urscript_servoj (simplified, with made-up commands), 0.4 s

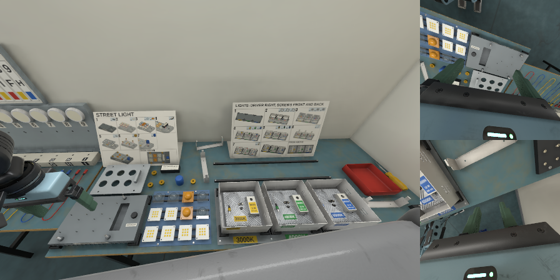R joints 68 105 -92 74 111 -61 -22, 168 -760 127, 1 3 -100, -27 -96 -3, 41. L joints 107 78 -91 134 94 -92 56, 312 331 267, 0 0 -100, 1 100 0, 110. Torso joints 506. Base. Head -8 42. Camera 113 -13 638, 74 -10 -67, -14 -99 0
right: servoj([1.1857, 1.8391, -1.6126, 1.2981, 1.9336, -1.0646, -0.3754])
right: rq_move(160)
left: servoj([1.8632, 1.3559, -1.5942, 2.3345, 1.6442, -1.6099, 0.9731])
left: rq_move(0)
set_torso([0.506])
set_base([0.000, 0.000, 0.0000])
set_head([-0.1398, 0.7321])

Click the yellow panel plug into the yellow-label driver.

right: servoj([1.1852, 1.8449, -1.6098, 1.3088, 1.9290, -1.0640, -0.3688])
left: servoj([1.8626, 1.3628, -1.5944, 2.3355, 1.6429, -1.6081, 0.9674])
set_base([-0.008, -0.050, -0.0823])
set_head([-0.1414, 0.7299])
